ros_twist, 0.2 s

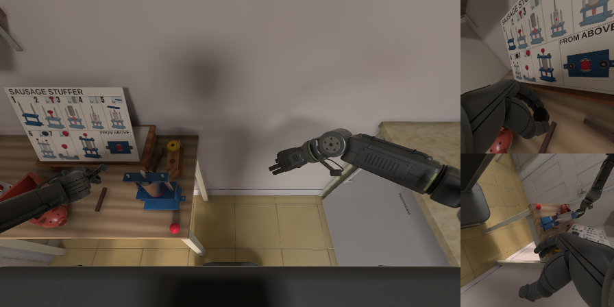R 450 -181 193, 37 2 -93, -31 95 -10, 60, tips 13 3 104, 20 75 106, 5 76 105, -9 34 55, -18 33 50. L 427 474 154, 21 -2 -98, -58 -81 -10, 21, tips 12 -21 104, 19 -54 105, 6 -55 106, -9 -36 47, -18 -35 43. Base. Head 0 57. Camera 123 1 790, 54 0 -84, 0 -100 0

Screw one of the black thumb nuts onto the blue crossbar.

right_twist: {linear: {x: 0.000, y: 0.000, z: 0.000}, angular: {x: 0.00, y: 0.00, z: 0.00}}
right_gripper: {position: 0.060}
right_thumb: {thumb_x: 0.000, thumb_y: 0.000, thumb_z: 0.000}
right_index: {index_x: 0.000, index_y: 0.000, index_z: 0.000}
right_middle: {middle_x: 0.000, middle_y: 0.000, middle_z: 0.000}
right_ring: {ring_x: 0.000, ring_y: 0.000, ring_z: 0.000}
right_little: {little_x: 0.000, little_y: 0.000, little_z: 0.000}
left_twist: {linear: {x: -0.064, y: -0.083, z: 0.110}, angular: {x: 0.09, y: 0.06, z: -0.69}}
left_gripper: {position: 0.006}
left_thumb: {thumb_x: 0.000, thumb_y: 0.000, thumb_z: 0.000}
left_index: {index_x: 0.000, index_y: 0.000, index_z: 0.000}
left_middle: {middle_x: 0.000, middle_y: 0.000, middle_z: 0.000}
left_ring: {ring_x: 0.000, ring_y: 0.000, ring_z: 0.000}
left_little: {little_x: 0.000, little_y: 0.000, little_z: 0.000}
cmd_vel: {linear: {x: 0.000, y: 0.000}, angular: {z: 0.00}}
head: {pan: 0.00, tilt: 0.00}
